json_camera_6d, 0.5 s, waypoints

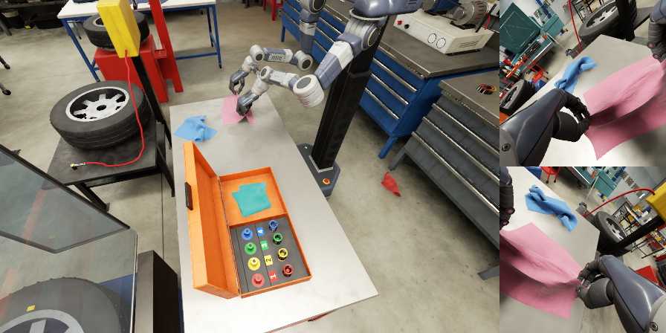R -71 -441 1341, -1 63 77, -98 16 -14, 0, tips 18 45 121, 24 61 125, 6 58 124, -10 43 56, -22 41 51. L -26 -288 1214, -1 64 77, 98 -15 14, 0, tips 18 -44 122, 24 -58 125, 6 -57 124, -10 -43 56, -22 -42 51. Base. Camera 817, -1 -63 -77
{"right": {"position": [-0.071, -0.441, 1.341], "rotation": [0.208, 0.758, -0.619, -0.978, 0.156, -0.137], "gripper": 0.000, "thumb": [0.018, 0.045, 0.121], "index": [0.024, 0.061, 0.125], "middle": [0.006, 0.058, 0.124], "ring": [-0.010, 0.043, 0.056], "little": [-0.022, 0.041, 0.051]}, "left": {"position": [-0.026, -0.288, 1.214], "rotation": [-0.205, -0.756, 0.621, 0.979, -0.150, 0.139], "gripper": 0.000, "thumb": [0.018, -0.044, 0.122], "index": [0.024, -0.058, 0.125], "middle": [0.006, -0.057, 0.124], "ring": [-0.010, -0.043, 0.056], "little": [-0.022, -0.042, 0.051]}, "base": [0.000, 0.000, 0.000]}

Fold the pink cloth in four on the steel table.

{"right": {"position": [-0.071, -0.444, 1.337], "rotation": [0.208, 0.760, -0.616, -0.978, 0.161, -0.132], "gripper": 0.000, "thumb": [0.018, 0.060, 0.114], "index": [0.021, 0.049, 0.120], "middle": [0.006, 0.049, 0.120], "ring": [-0.011, 0.043, 0.056], "little": [-0.021, 0.041, 0.052]}, "left": {"position": [-0.026, -0.292, 1.210], "rotation": [-0.204, -0.754, 0.625, 0.979, -0.155, 0.134], "gripper": 0.000, "thumb": [0.018, -0.062, 0.114], "index": [0.021, -0.045, 0.120], "middle": [0.005, -0.048, 0.119], "ring": [-0.011, -0.042, 0.056], "little": [-0.021, -0.042, 0.051]}, "base": [0.000, 0.000, 0.000]}
